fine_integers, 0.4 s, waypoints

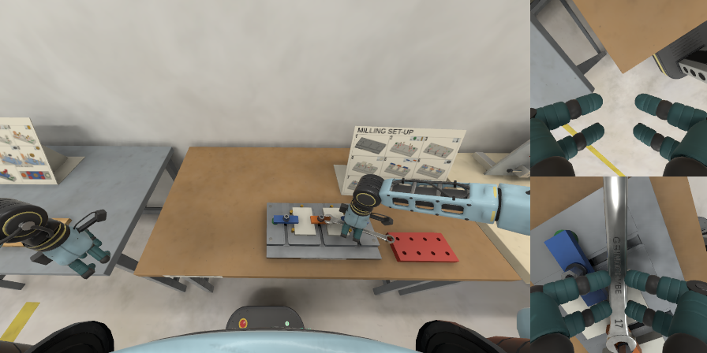R 394 -302 67, -4 -11 -99, -89 45 -2, 10, tips 19 -14 108, 19 12 108, -19 13 107, -19 -14 108. L 273 450 162, 0 1 -100, -58 -82 -1, 29, tips 19 23 109, 19 -23 109, -19 -23 109, -19 23 109. Base. Head 0 50. Camera 129 0 668, 65 0 -76, 0 -100 0
39435,-30215,6671,15975,-25956,1147,1016,1854,-1387,10817,1857,1249,10815,-1857,1335,10737,-1857,-1406,10766,27307,44951,16190,-29878,9478,-24,2908,1863,2266,10864,1857,-2262,10866,-1857,-2293,10892,-1857,2346,10899,0,0,0,-15,8681

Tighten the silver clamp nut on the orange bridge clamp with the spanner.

37161,-27790,6695,11864,-27951,922,0,1854,-139,9925,1857,-545,9034,-1857,-566,9033,-1857,517,9063,27321,44950,16184,-29890,9481,-24,2954,1864,2341,10855,1857,-2325,10874,-1857,-2274,10896,-1857,2391,10847,-1,5,-3,-5,8684
